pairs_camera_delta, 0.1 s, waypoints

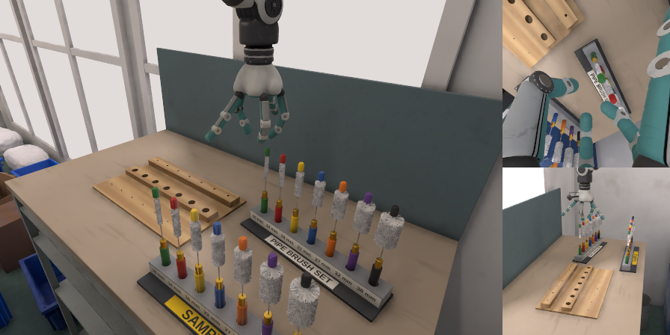R 15 -80 672, 0 88 47, 76 31 -58, 42, tips 0 -30 146, 113 -36 129, 17 23 146, -17 24 146, -111 -36 131. Base. Camera 517, 2 -88 -47

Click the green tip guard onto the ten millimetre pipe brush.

position x=-52 y=-26 z=-57 rotation rx=+0.1 ry=-0.2 rz=+0.2 grip=+17 thumb thumb_x=+0 thumb_y=-8 thumb_z=+0 index index_x=+0 index_y=+0 index_z=+0 middle middle_x=+5 middle_y=+8 middle_z=+0 ring ring_x=-5 ring_y=+7 ring_z=+0 little little_x=-1 little_y=+0 little_z=-1 | base forward=+0 left=+0 turn_left=+0.0
